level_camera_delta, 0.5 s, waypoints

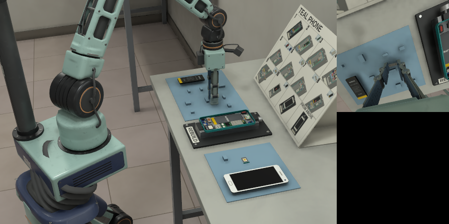R 107 840 1387, 1 100 1, 12 1 -99, 27. Base. Camera 862, -3 54 84, 100 5 0

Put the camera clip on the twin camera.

R502490498500500500497 B500500500
